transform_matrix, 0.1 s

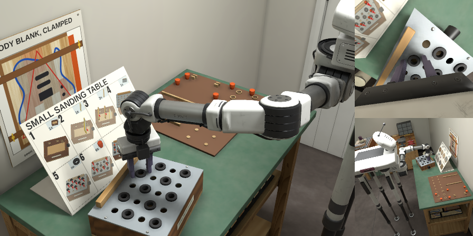R 617 447 958, 0 0 -100, -52 -85 -1, 41. Base. Camera 19 1117 1758, 47 -68 -57, -82 -57 0
matrix: 0.855 -0.519 0.005 0.617 -0.519 -0.855 0.005 0.447 0.002 -0.007 -1.000 0.958; gripper: 0.041
base: 0.000 0.000 0.000

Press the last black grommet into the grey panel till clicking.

matrix: 0.855 -0.519 0.005 0.617 -0.519 -0.855 0.005 0.447 0.002 -0.007 -1.000 0.963; gripper: 0.046
